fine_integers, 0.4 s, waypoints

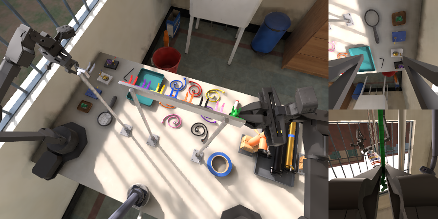R 331 -199 474, -37 93 0, -93 -37 3, 4. L 332 432 323, 10 -8 -99, 15 99 -6, 66. Camera 110 -123 910, 33 20 -92, 43 -90 -5
33084,-19898,47415,-14775,10296,14996,388,33200,43243,32337,2186,30214,-1049,6600

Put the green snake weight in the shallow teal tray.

37603,-19327,50978,-14485,10536,14726,25,40235,33128,33257,5230,26703,-3589,6600
